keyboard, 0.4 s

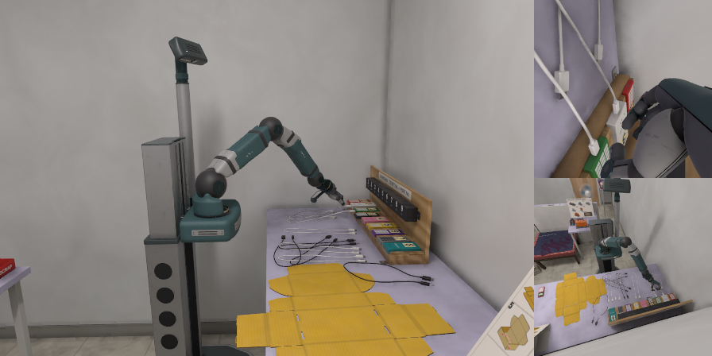R 371 497 1746, 74 67 -8, 11 0 99, 12, tips 17 28 106, 17 66 108, 6 43 74. Base. Camera 580, -1 20 98, 100 3 0

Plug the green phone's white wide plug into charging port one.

> d1 s2 x1
